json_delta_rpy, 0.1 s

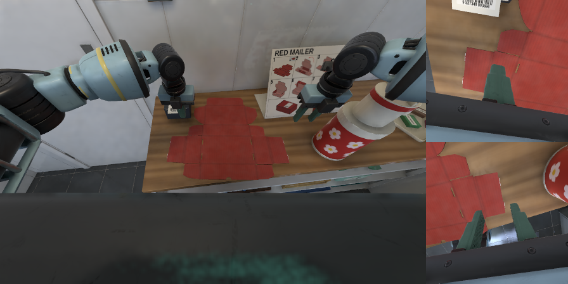R 489 -311 190, 8 -2 -100, 1 -100 2, 41. L 550 120 142, 6 0 -100, 0 -100 0, 0. Base. Head 0 57. Camera 156 0 553, 54 0 -84, 0 -100 0

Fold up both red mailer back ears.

{"right": {"position": {"x": 10.4, "y": 5.7, "z": -15.7}, "grip": 0.25}, "left": {"position": {"x": 5.5, "y": 7.1, "z": -20.2}, "rotation": {"roll": 0.0, "pitch": -0.5, "yaw": -0.1}}}
